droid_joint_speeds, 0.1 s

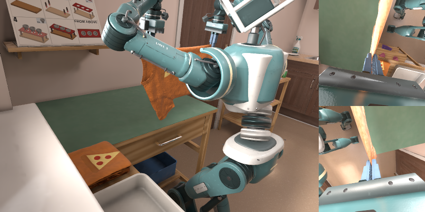R joints 133 48 -91 111 125 -105 -22, 345 -187 392, 8 0 -100, 100 0 8, 4. L joints 132 58 -90 112 122 -111 -30, 343 250 391, 8 1 -100, -100 1 -8, 4. Torso joints 351. Base. Camera -373 796 516, 69 -61 -39, -64 -77 7

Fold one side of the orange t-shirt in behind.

[0.25, 0.13, -0.08, 0.25, 0.19, 0.08, 0.10, 1.00, 0.13, 0.17, 0.10, 0.28, 0.09, 0.01, 0.16, 0.95, 0.006, 0.000, 0.000, 0.00]
